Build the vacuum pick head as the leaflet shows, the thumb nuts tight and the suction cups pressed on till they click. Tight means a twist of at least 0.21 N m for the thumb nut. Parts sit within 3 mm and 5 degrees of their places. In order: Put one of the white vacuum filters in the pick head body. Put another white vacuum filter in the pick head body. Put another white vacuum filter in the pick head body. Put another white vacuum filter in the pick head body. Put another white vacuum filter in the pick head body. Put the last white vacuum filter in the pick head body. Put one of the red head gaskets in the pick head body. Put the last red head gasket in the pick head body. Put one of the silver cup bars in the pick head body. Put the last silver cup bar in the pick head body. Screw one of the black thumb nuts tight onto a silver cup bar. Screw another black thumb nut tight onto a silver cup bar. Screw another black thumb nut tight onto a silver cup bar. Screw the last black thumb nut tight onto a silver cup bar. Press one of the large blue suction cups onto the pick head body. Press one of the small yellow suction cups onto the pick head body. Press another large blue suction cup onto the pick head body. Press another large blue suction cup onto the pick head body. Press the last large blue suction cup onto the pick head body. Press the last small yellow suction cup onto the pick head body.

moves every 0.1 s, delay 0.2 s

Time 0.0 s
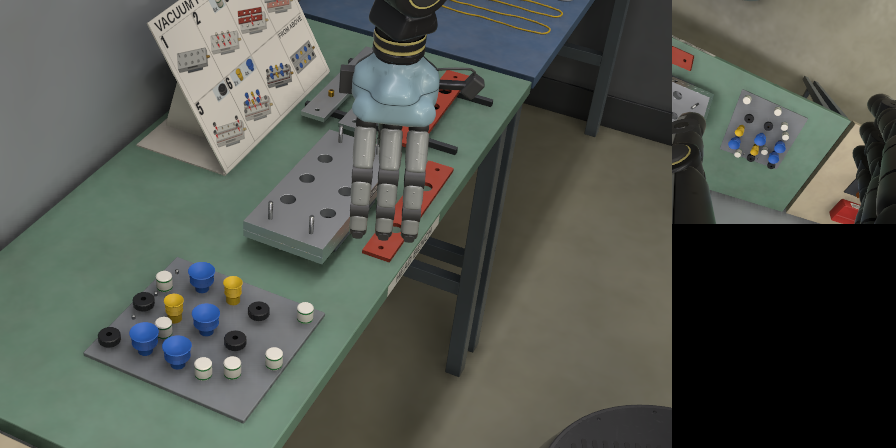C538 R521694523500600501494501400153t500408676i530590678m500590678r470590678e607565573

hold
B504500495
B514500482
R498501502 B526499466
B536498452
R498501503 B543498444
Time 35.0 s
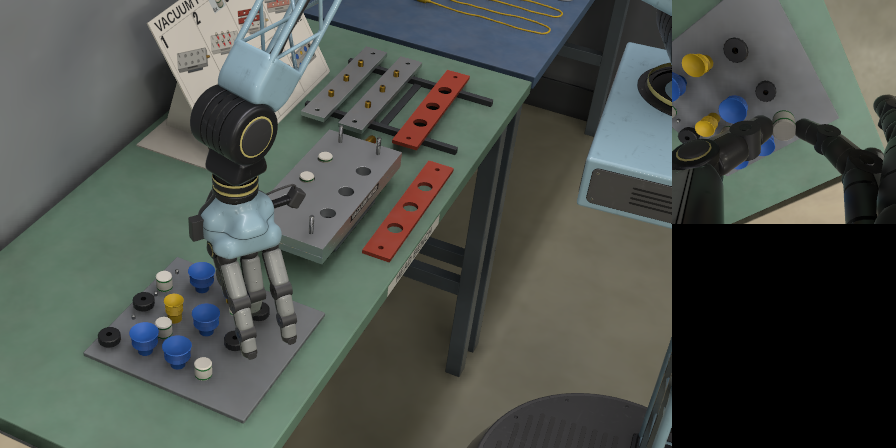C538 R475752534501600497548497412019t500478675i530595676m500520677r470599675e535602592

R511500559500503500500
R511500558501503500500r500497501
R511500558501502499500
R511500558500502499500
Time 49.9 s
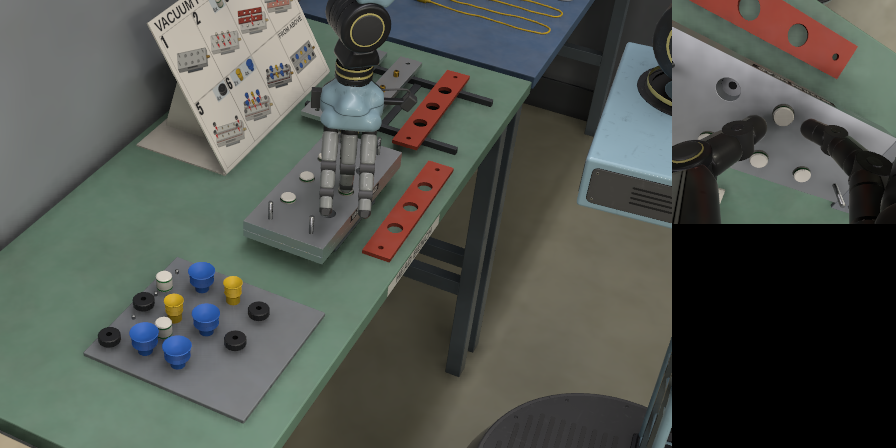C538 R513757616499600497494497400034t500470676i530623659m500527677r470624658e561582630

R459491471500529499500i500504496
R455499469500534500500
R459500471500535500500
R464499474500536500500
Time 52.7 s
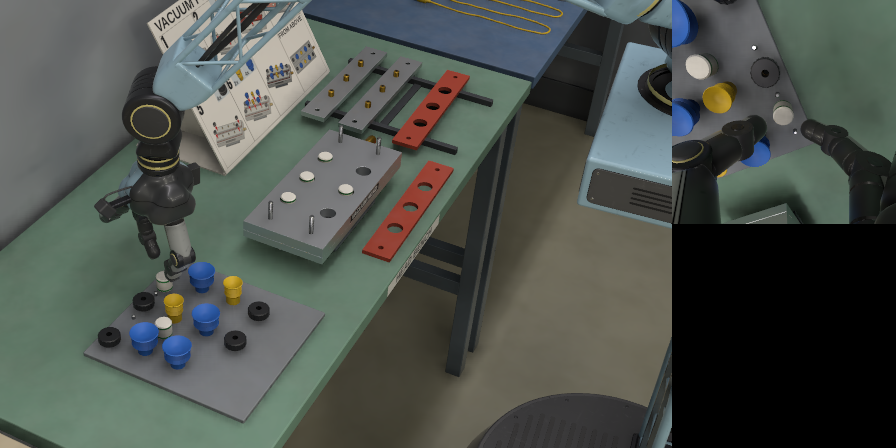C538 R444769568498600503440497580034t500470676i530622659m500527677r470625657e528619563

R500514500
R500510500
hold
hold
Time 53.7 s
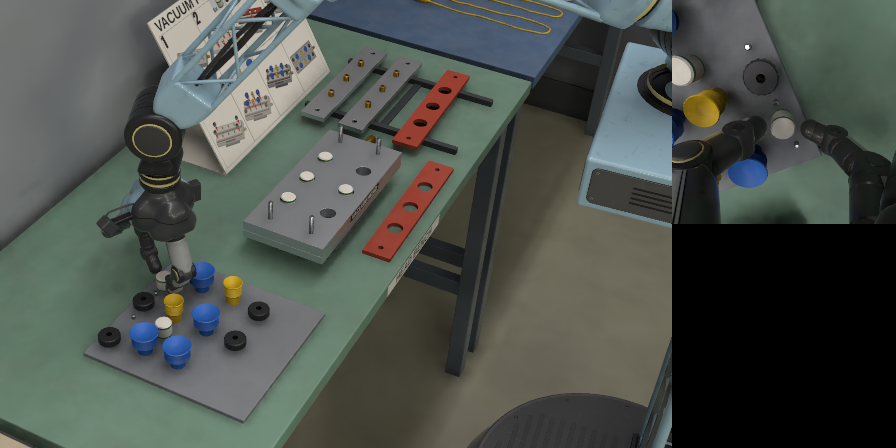C538 R444776569498600503440497580032t500472675i530622660m500526677r470625657e525624563

Rt500504500m500496500
Rt500503499i500503497m500495498r500499501
Rt500507498i500499500m500488496r500496504
Rt500510496i500496504m500483493r500491507
Ri500494505m500484494r500491507
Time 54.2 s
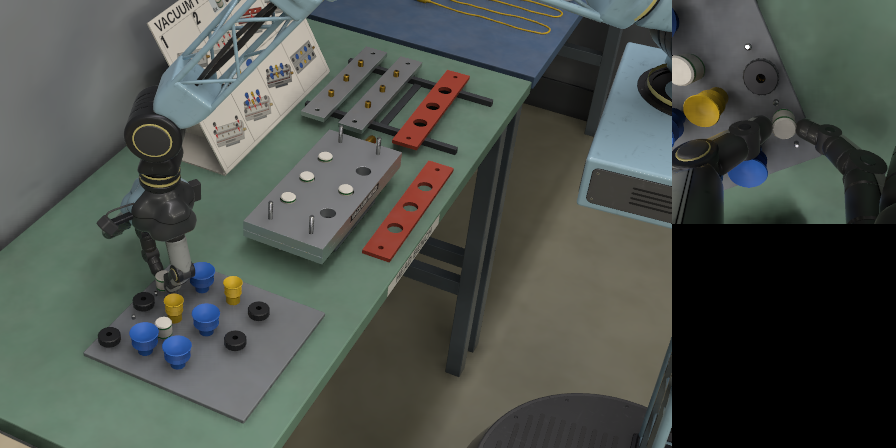C538 R444776569498600503440497580022t500477676i530620661m500522678r470625657e525624563

Rt500511496i500494504m500484494r500492506
Ri500494504r500492506
Ri500495504r500492505
Ri500493504r500492505
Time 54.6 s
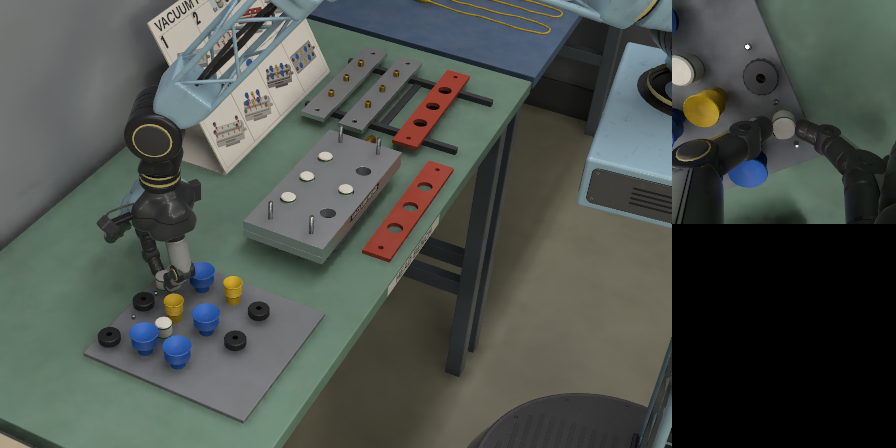C538 R444776569498600503440497580020t500477675i530614666m500520677r470615665e525624563

R500496500r500492505
R500489500r500492505
R501478501i500495503r500493504
R501467501i500494503r500496502
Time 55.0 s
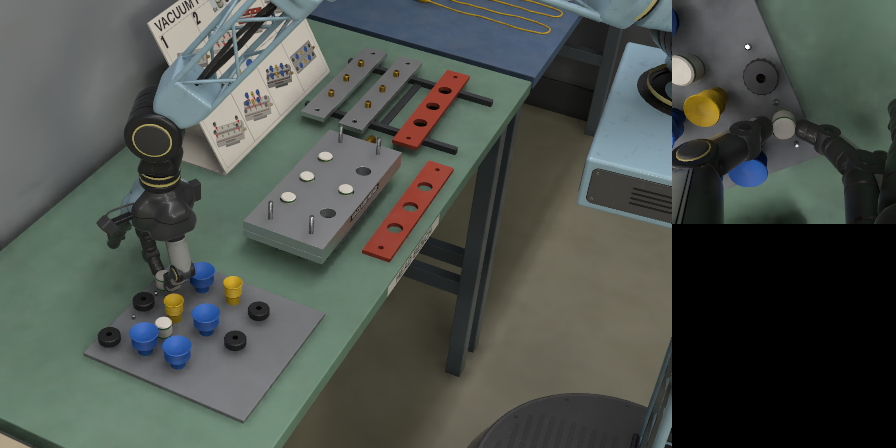C538 R444776569498600503440497580020t500477675i530605672m500520677r470605671e525623563

R505458504500501500500
R514454512500502500500r500498500
R526460522500502500500i500497501
R537474531500503499500i500497501r500497501
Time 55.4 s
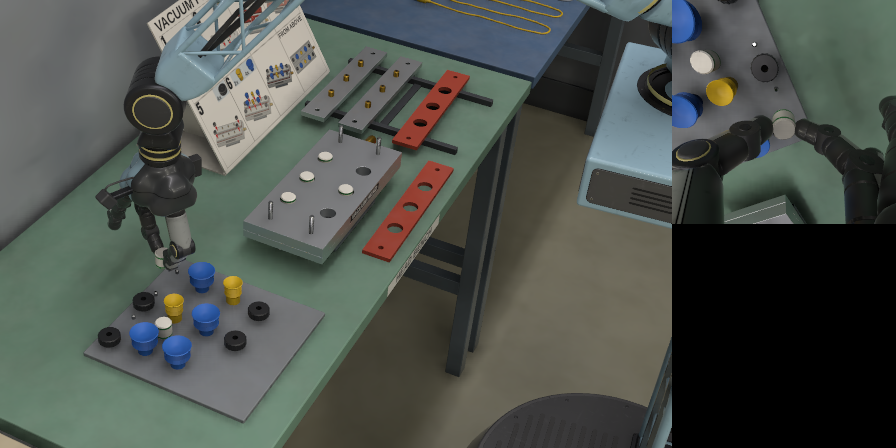C538 R445763570498600503440496580020t500477675i530599675m500520677r470599675e530614564

R543487536500504499500
R544495538500504499500
R545498538500504499500
R545500538500504499500
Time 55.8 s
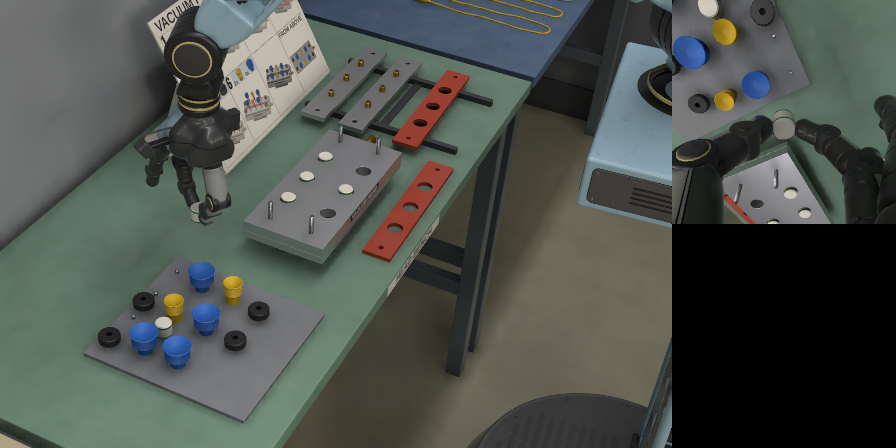C538 R459750582497600503444496583020t500477675i530595676m500520677r470596676e540597570

R545500537500504499500
R545500538500504499500
R546500538500504499500
R546500538500504499500
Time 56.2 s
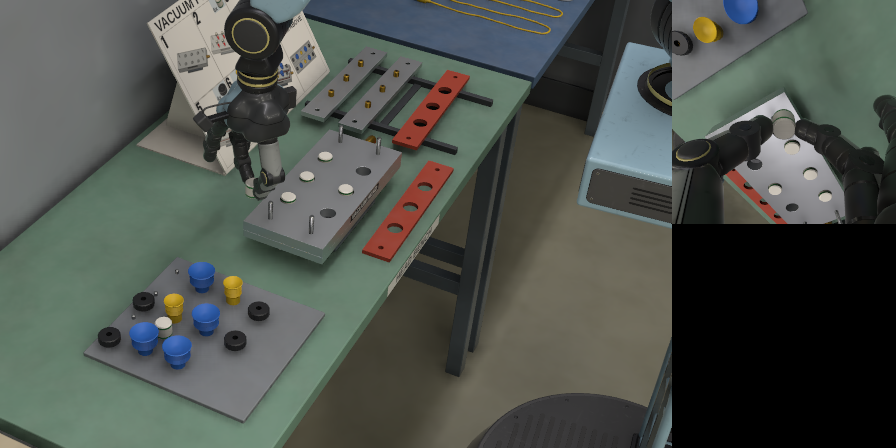C538 R479750598498600502449497586020t500477675i530595676m500520677r470595676e547587580

R545500537501504500500
R545500537501504499500
R545500537500503499500
R545500538500503499500
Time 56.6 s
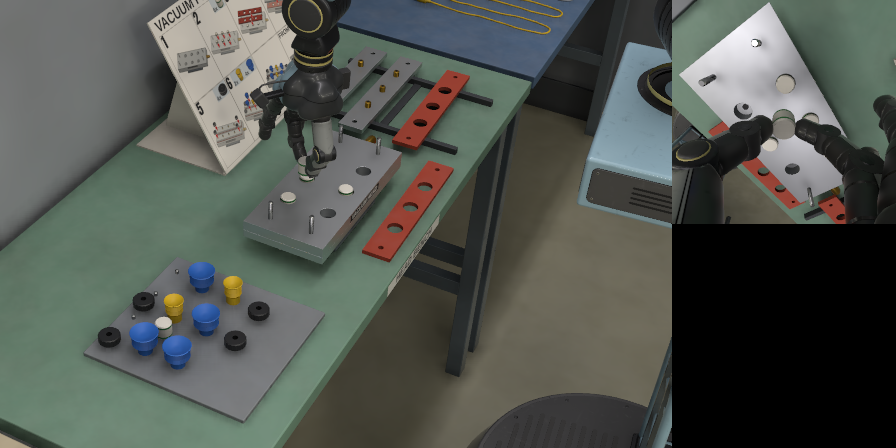C538 R500750614498600503454497589020t500477675i530595676m500520677r470595676e554580591

R538507532500503499500
R525519521
R513525511
R504522504
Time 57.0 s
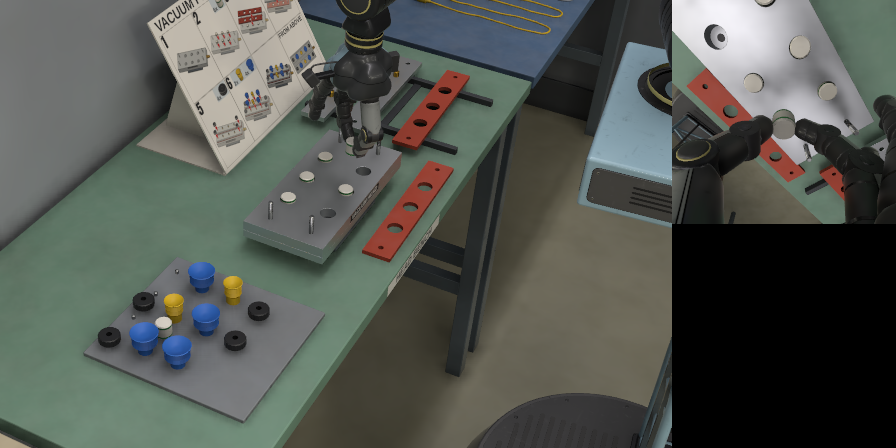C538 R520752631498600502459497591020t500477675i530595676m500520677r470595676e558578606

R501513500
hold
hold
hold
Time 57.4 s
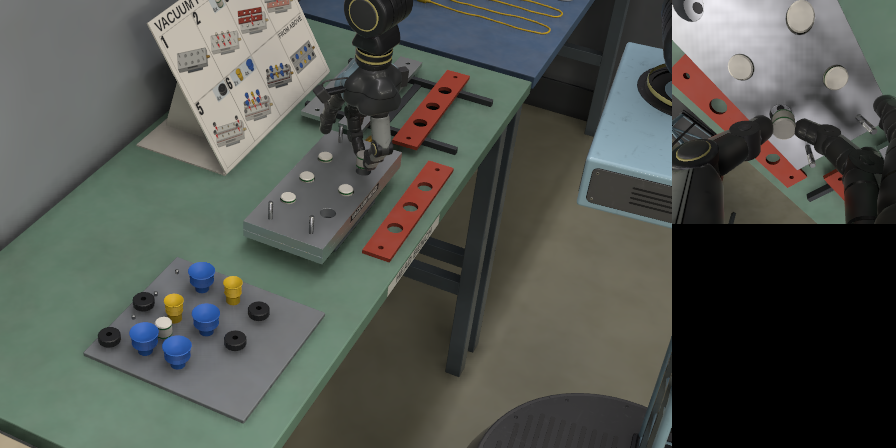C538 R522760632499600502459497591020t500477675i530595676m500520677r470595676e554582610

hold
R501501500
R502503499
R502504498
R501505498
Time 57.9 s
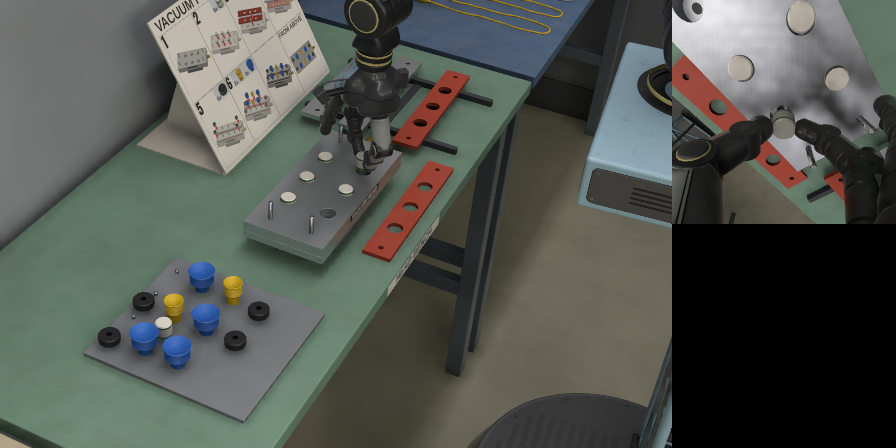C538 R522760632499600503459497591020t500477675i530595676m500520677r470595676e554582610

R500505500
R500505501
R500504500500501501500
R500502500
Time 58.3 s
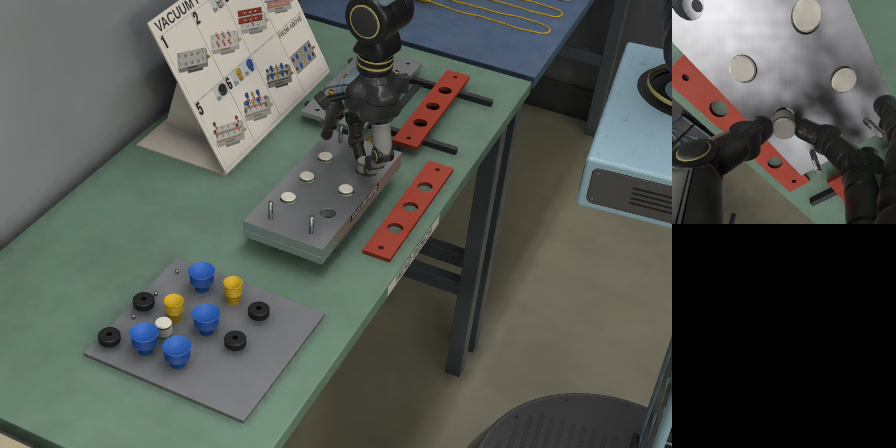C538 R522763632499600503459497591020t500477675i530595676m500520677r470595676e553583610

R500501500500500500500
R500500500
hold
Rt500507498m500490497
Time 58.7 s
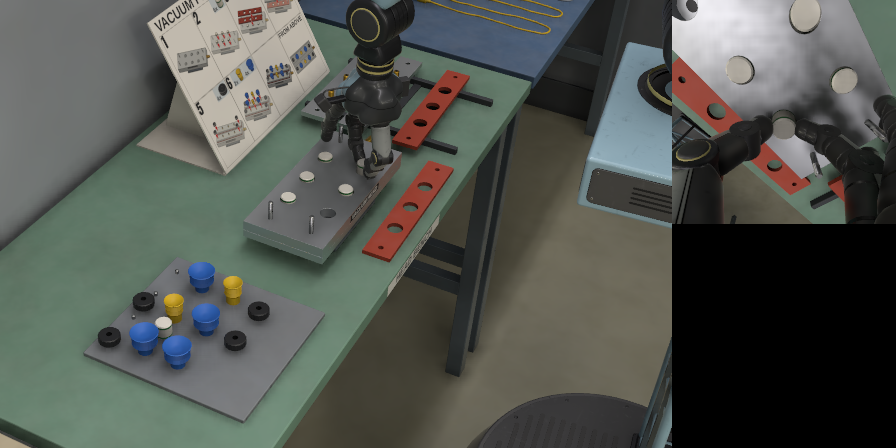C538 R522764632498600503460497591020t500477675i530595676m500520677r470595676e552584611

Rt500501500m500498500
R500499500t500499500m500501500
hold
Rt500499499m500500499
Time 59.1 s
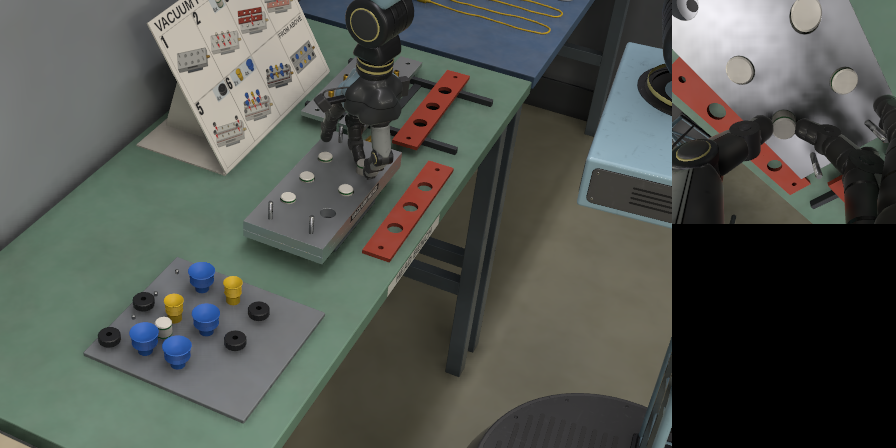C538 R522764632498600503459497591021t500477676i530595676m500521678r470595676e552584611

Rt500499500m500500499
Rt500496500m500504500
Rt500495500
Rt500496500i500504498r500504498
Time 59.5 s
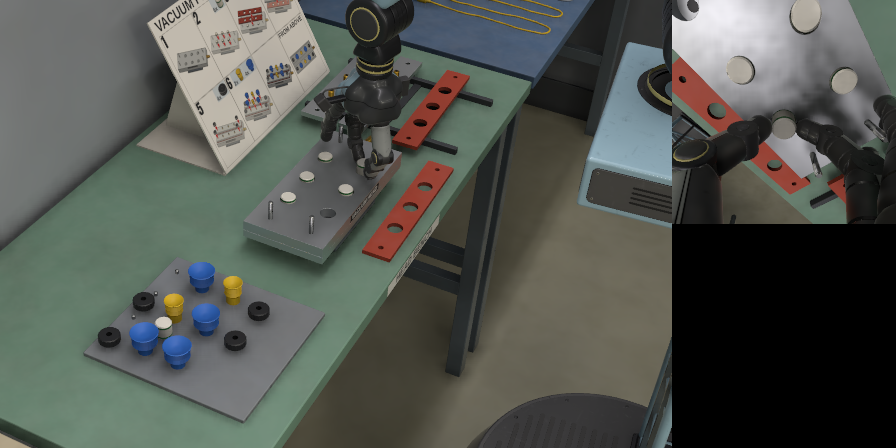C538 R522763632498600503459497591024t500475675i530595676m500522677r470595676e552584611

Ri500516492m500502500r500515492
Ri500517491r500517491
R500497500i500516490r500516490
R500490500t500499500i500512491r500515489
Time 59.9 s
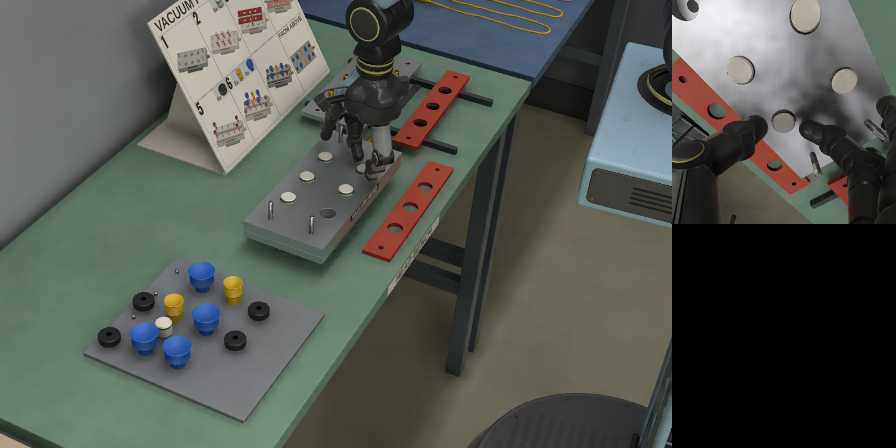C538 R522763632498600503459497591032t500471675i530605672m500526677r470604672e552584611

R499482498i500511491r500512491
R496474494500499500500i500509493r500508493
R488472485500498500500m500501500r500504497
R476482472500497500500r500502498
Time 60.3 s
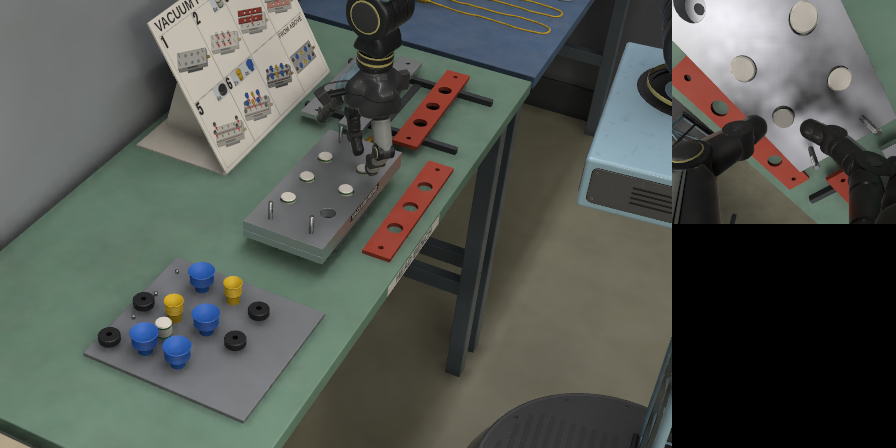C538 R522759631498600503459497591033t500471676i530619662m500527677r470621661e555581609

R467493461500495499500i500501499
R462498456500494499500
R463499456500493500500
R464500457500493500500
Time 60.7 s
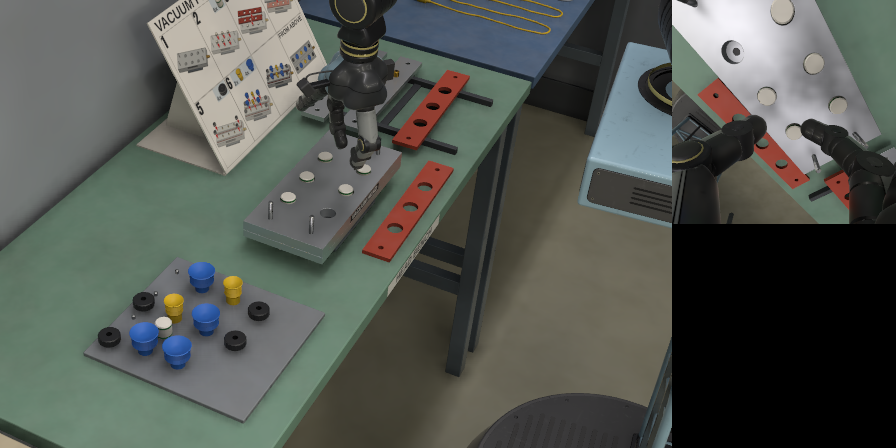C538 R510751618499600502454497589034t500470676i530624657m500527677r470624657e556578593

R463501457500493500500
R463501456500492501500
R464500456500491501500
R465499457500491501500
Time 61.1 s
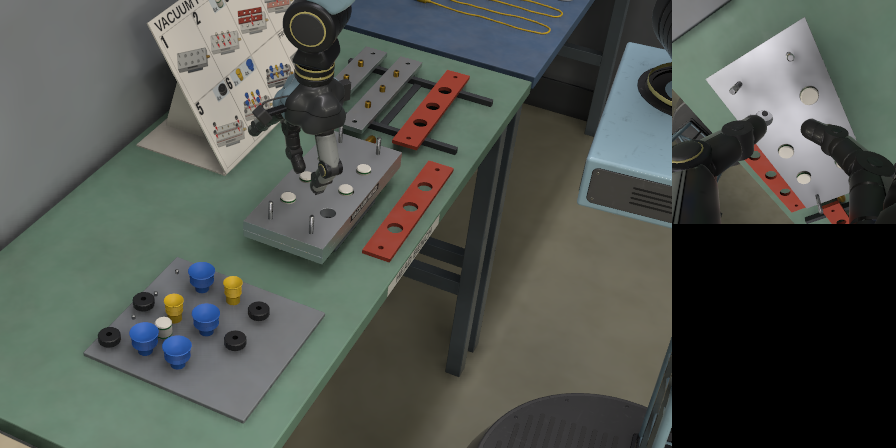C538 R496751601499600503446497584034t500470676i530625657m500528677r470624657e552582583

R463500456499492501500
R463500456499492500500
R464500457500491500500
R464500457500491501500
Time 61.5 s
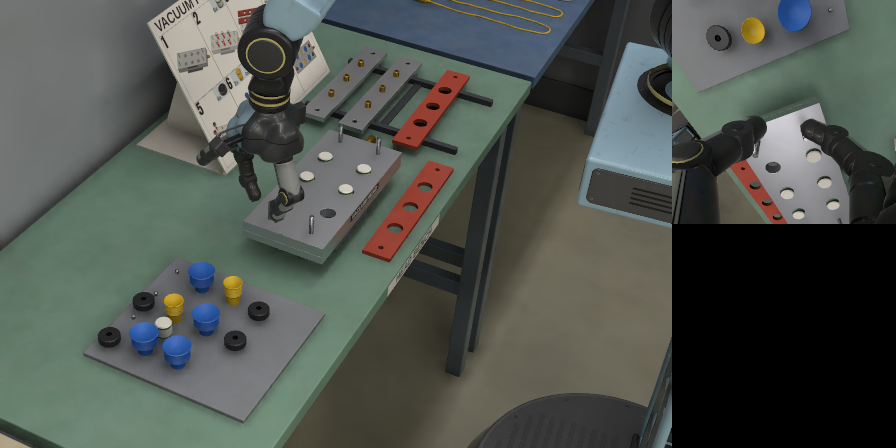C538 R480751582498600503436497576034t500470676i530625657m500528677r470624657e548588572

R464500456500492501500
R464500457499493501500
R465505458499493501500
R467514461500494500500
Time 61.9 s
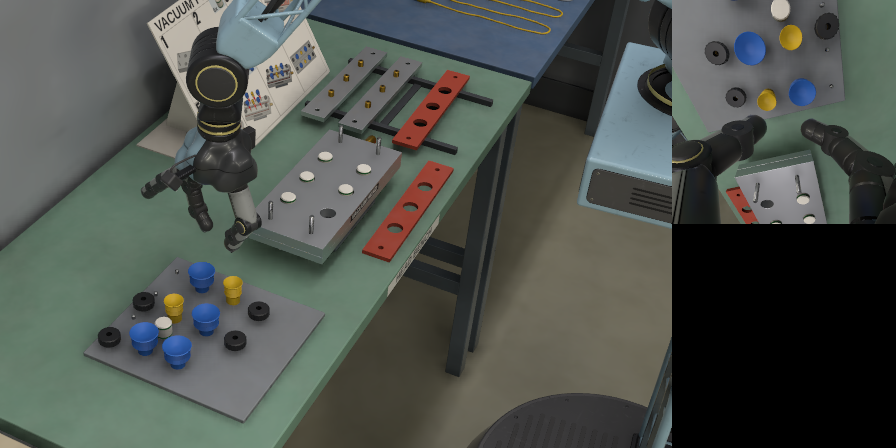C538 R463751563498600503426497567034t500470676i530625657m500528677r470624657e543596562

R472524466500494500500
R482532479499496501500
R491531491499497502500
R497523498
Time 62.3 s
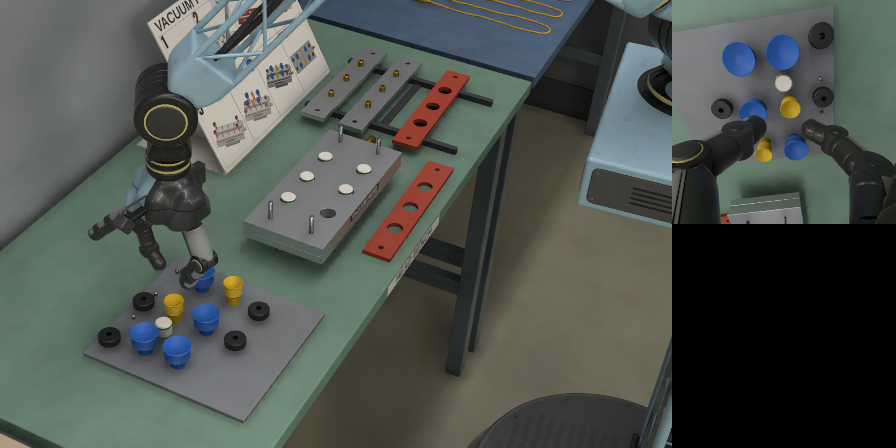C538 R449757546499600503420497560034t500470676i530625657m500528677r470624657e535610555

R500514499500499501500
R501507500
hold
hold
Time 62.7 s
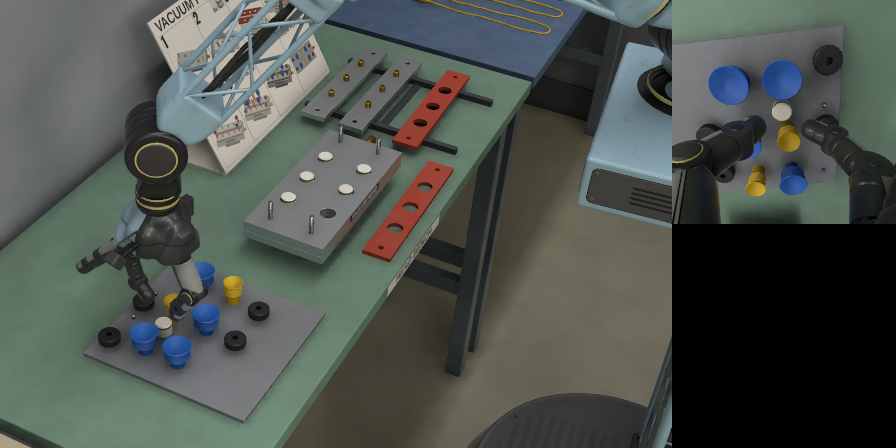C538 R446768543498600502418497557034t500470676i530625657m500528677r470624657e531618553

hold
R500506500
R499512501
R499516501
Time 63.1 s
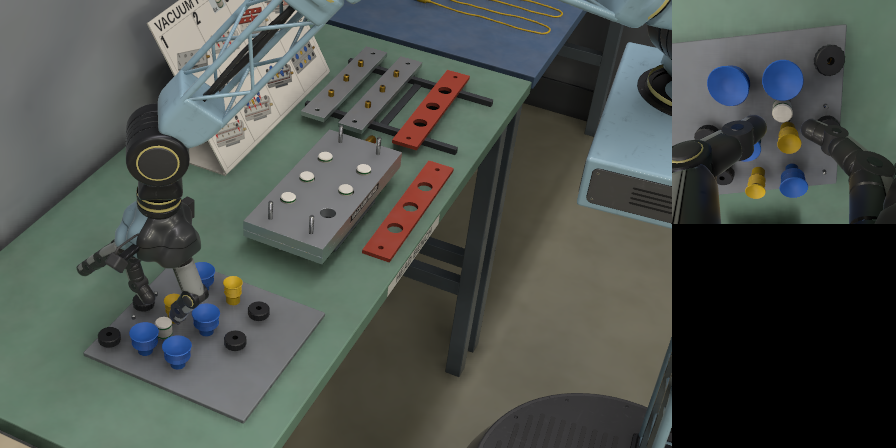C538 R447768543497600502418496557034t500470676i530625657m500528677r470624657e531619553

R500516500
R501513500
R500509500
hold
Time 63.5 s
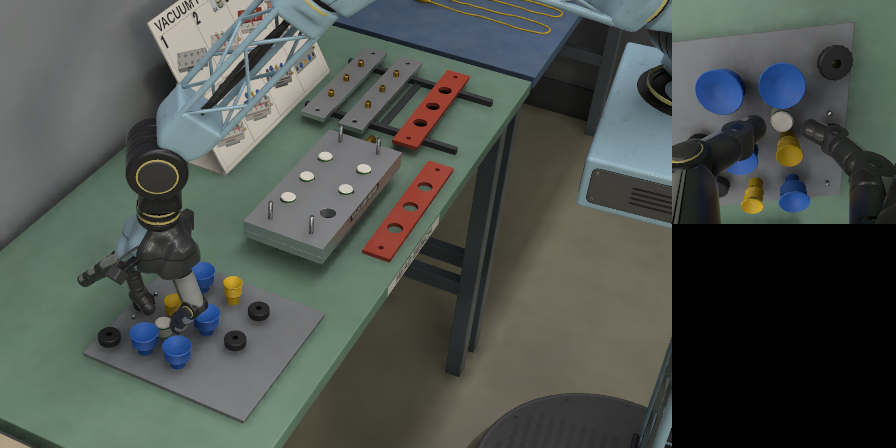C538 R447775543498600502418497557034t500470676i530625657m500528677r470624657e529623553

hold
hold
hold
Rt500503500m500498500
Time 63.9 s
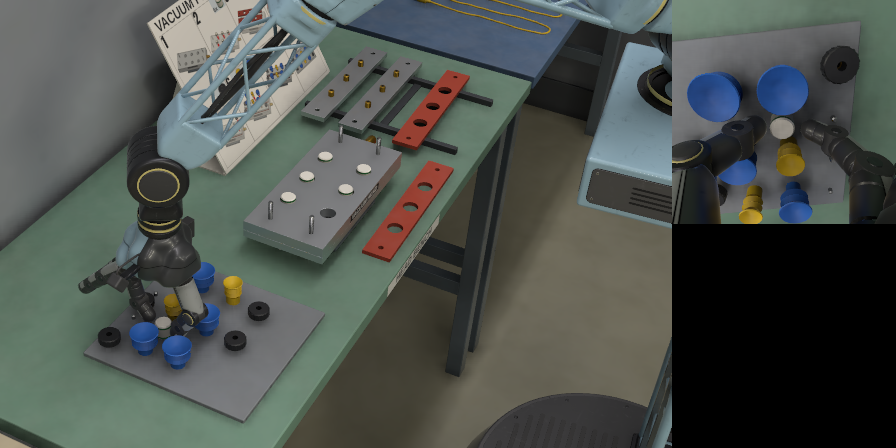C538 R446776543497600502418497557034t500470676i530625657m500528677r470624657e528624553

R500500500t500506500m500494500
Rt500509500m500491500
Rt500501500i500499500m500498500
Rt500505499i500496504m500493498r500496504
Rt500509497i500493506m500487495r500493506
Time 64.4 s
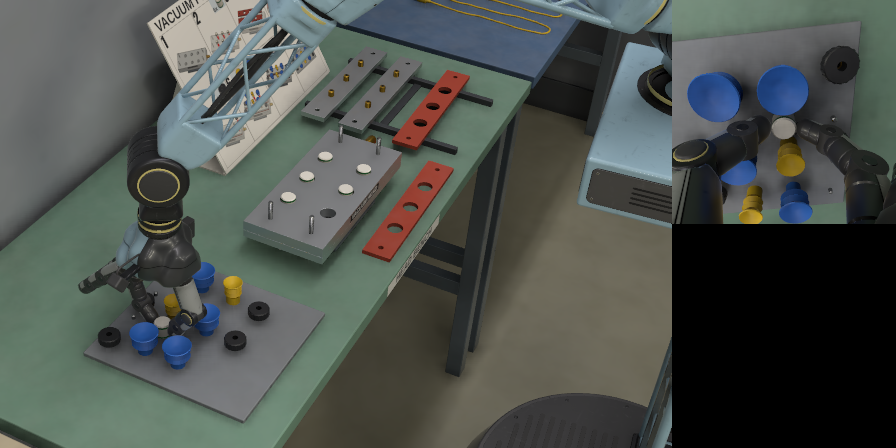C538 R446776543497600502418497557023t500476676i530625657m500522678r470624657e528624553

Rt500511496i500492506m500484494r500493506
Ri500490508m500486495r500492506
Rt500511497i500494504m500485495r500492506
Rt500510497i500497502r500492506
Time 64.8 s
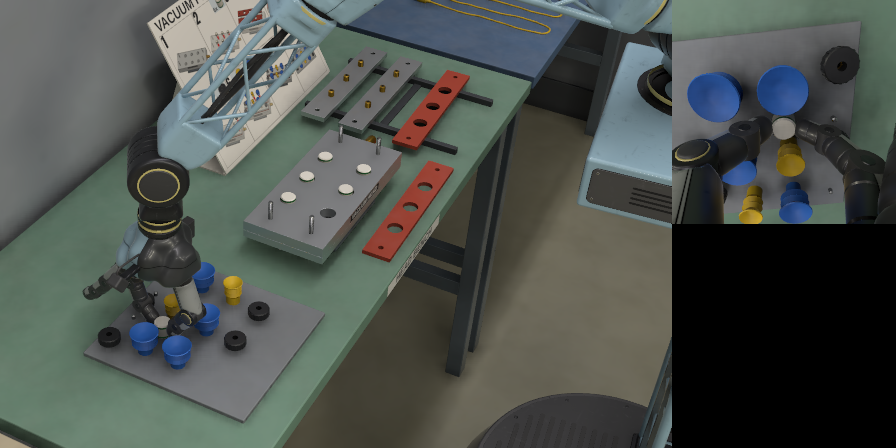C538 R446777543497600502418497557020t500477675i530612667m500520677r470617663e528624553

Rr500492505
Ri500502499r500492505
Rr500493504
R500496500r500493504
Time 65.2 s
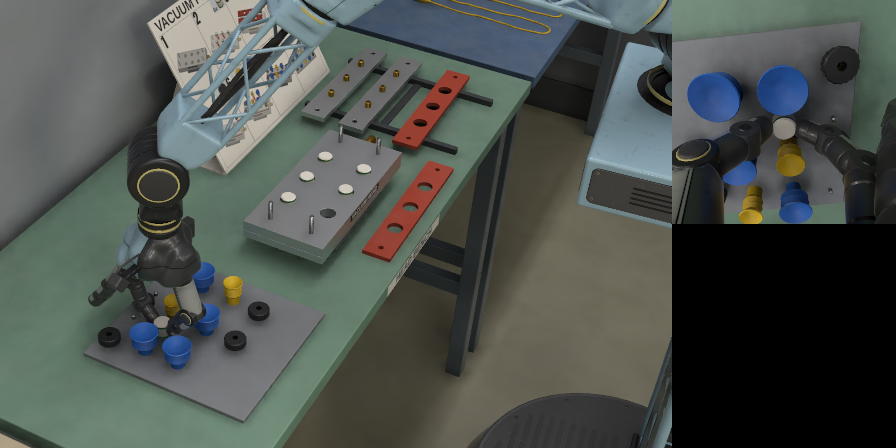C538 R446777543497600502418497557020t500478675i530606672m500521677r470607670e528624553

R500489500
R500478501r500495502
R501467501
R505460505i500499500r500496501
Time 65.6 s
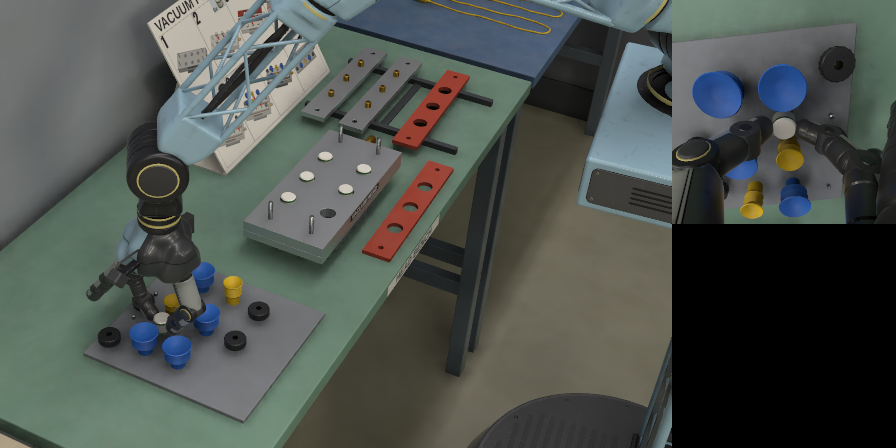C538 R446773543497600502418497557020t500478675i530608670m500520677r470601674e529623553

R513455512r500496502
R522460522i500499501
R532473532i500495503
R538486538
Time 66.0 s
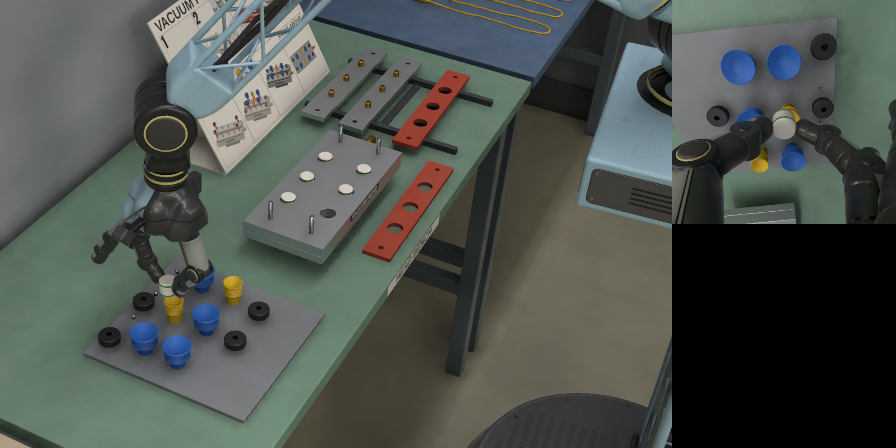C538 R452754548496600502418496557020t500478675i530607670m500520677r470595676e538605557

R540494540i500498501
R541498540i500498501
R541500540
R540500540500500499500
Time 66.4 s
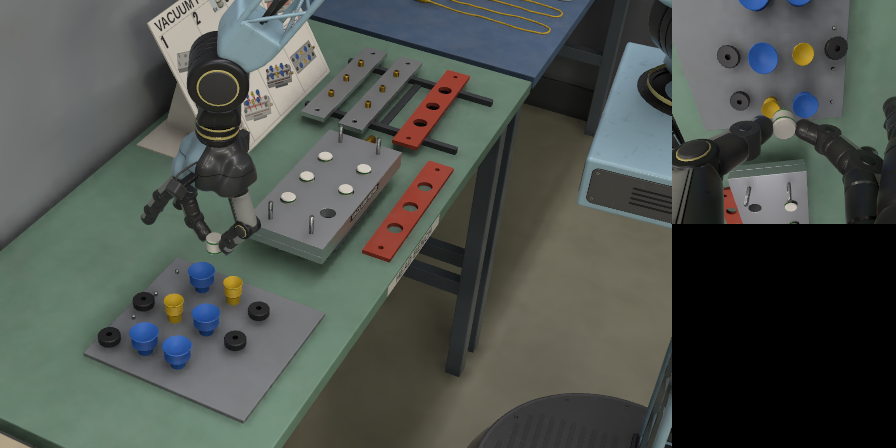C538 R467750563496600502418496557020t500478675i530603673m500520677r470594677e544594564

R540500540
R541500541
R541500541
R541499540
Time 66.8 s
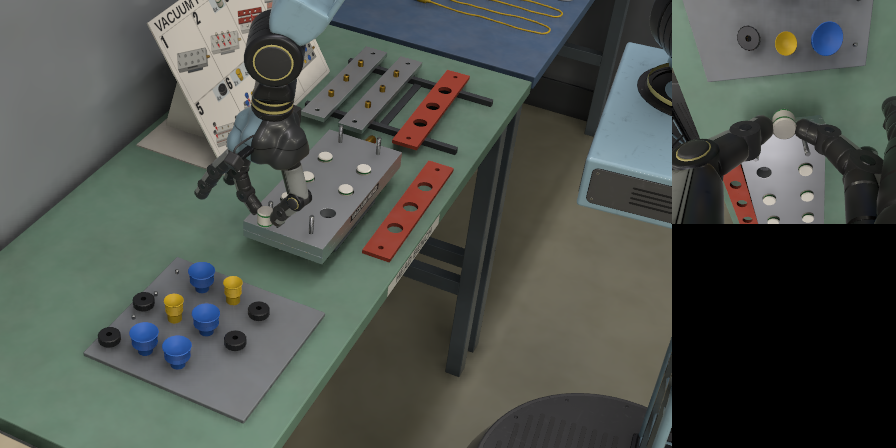C538 R485750580497600501418496557020t500478675i530602674m500520677r470594677e550585575

R541500539
R534508533
R521520522
R510526511
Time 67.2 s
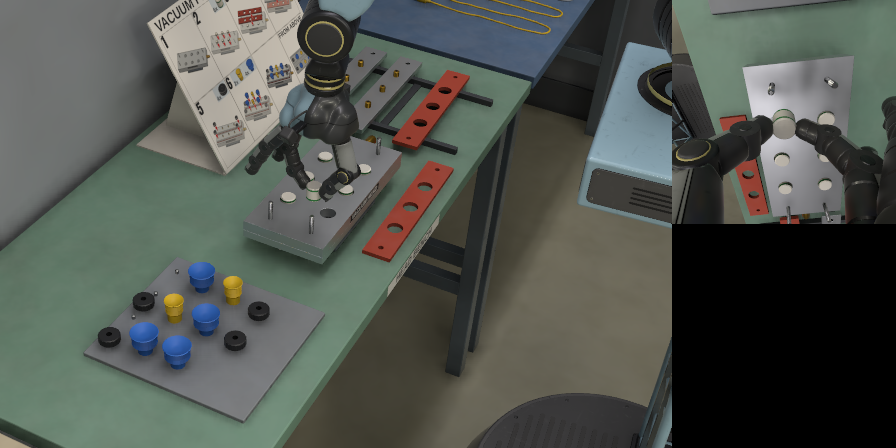C538 R504751599497600501418496557020t500478675i530602674m500520677r470594677e556578589

R503521503
R502512501
hold
R500501500
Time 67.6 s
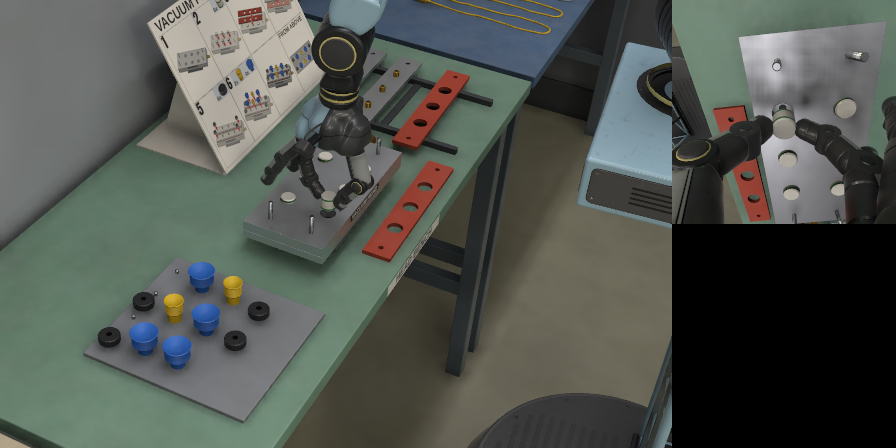C538 R507760602497600501418497557020t500478675i530602674m500520677r470594677e551583592

hold
hold
R500501500
R500503500
R500505499
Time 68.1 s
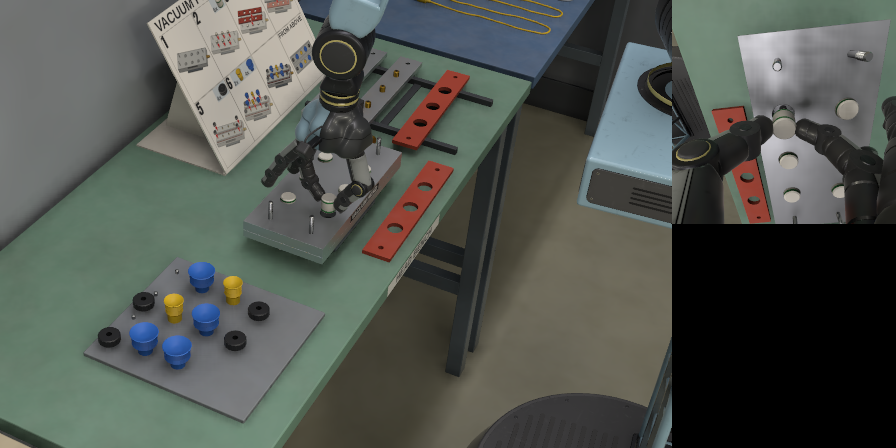C538 R507761602497600501418497557020t500478675i530602674m500520677r470594677e550584592

R500505500
R500504500
R500504500
R500504500
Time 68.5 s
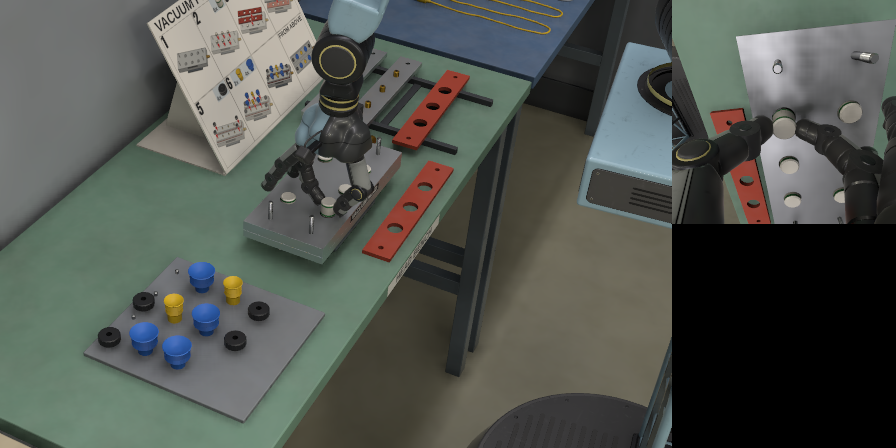C538 R507763602497600501418497557020t500478675i530602674m500520677r470594677e549585592

hold
hold
Rt500507497i500499500m500488496
R500499500t500502499m500496499
Rt500499500i500501500m500501500
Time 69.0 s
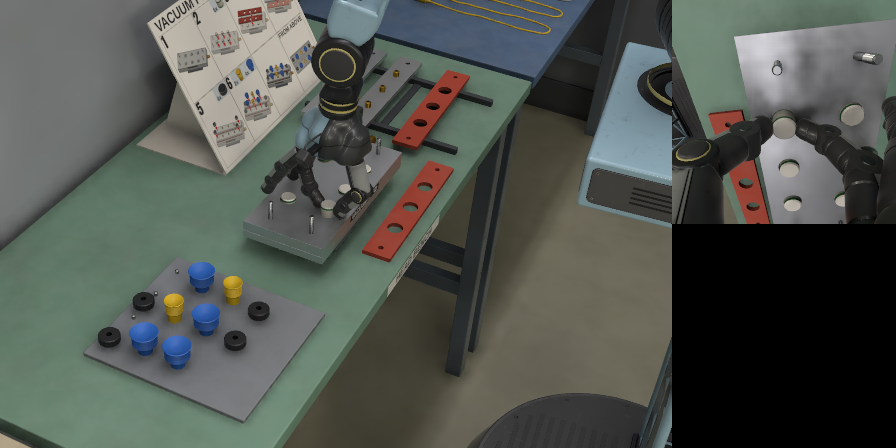C538 R507764602497600501418497557020t500478675i530602674m500521677r470594677e548586593

hold
Rt500499500
Rt500499500m500501500
Rt500497500i500499500m500503500
